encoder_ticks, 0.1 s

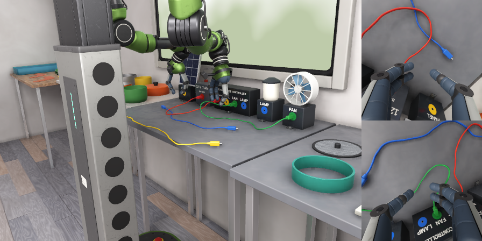R joints -34 2 85 -18 -106 -46, 403 -12 87, 5 24 -97, 20 95 24, 32, tips 0 -25 146, 12 24 146, -12 24 147. L joints 1 -3 90 -34 -103 -68, 409 280 86, 1 -4 -100, -43 90 -4, 32, tips 0 25 146, 12 -24 146, -12 -24 147. Torso joints 824. Base. Camera -437 -927 371, 55 78 -28, 81 -59 -5
1658,2074,3020,1841,839,1526,32,0,-25,146,12,24,146,-12,24,147,2057,2012,3071,1657,881,1269,32,0,25,146,12,-24,146,-12,-24,147,824,0,0,2048

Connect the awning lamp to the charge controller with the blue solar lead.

1693,2025,3054,1827,790,1579,32,0,-24,146,12,24,146,-12,24,147,2094,1997,3064,1677,850,1357,32,0,25,146,12,-23,146,-12,-24,146,824,0,0,2048
